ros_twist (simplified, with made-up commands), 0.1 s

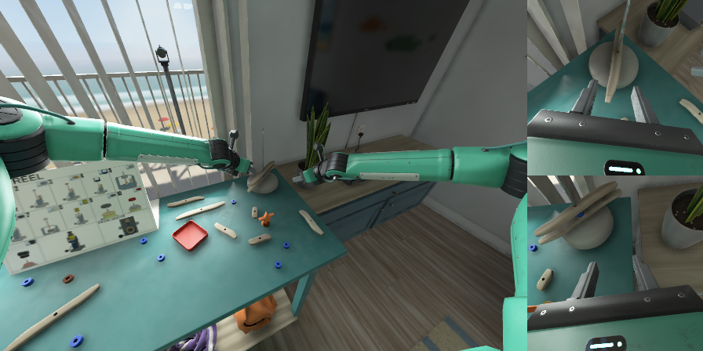R 731 -236 139, 65 31 -69, 43 -90 0, 52. L 750 -6 188, 59 -41 -70, -58 -81 0, 52. Base. Head -7 36. Camera 156 2 600, 79 -10 -60, -12 -99 1

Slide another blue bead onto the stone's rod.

right_twist: {linear: {x: -0.001, y: -0.003, z: 0.000}, angular: {x: 0.00, y: 0.00, z: 0.00}}
right_gripper: {position: 0.053}
left_twist: {linear: {x: -0.156, y: 0.114, z: -0.071}, angular: {x: 0.00, y: 0.00, z: 0.00}}
left_gripper: {position: 0.052}
cmd_vel: {linear: {x: 0.000, y: 0.000}, angular: {z: 0.00}}
head: {pan: 0.00, tilt: 0.00}
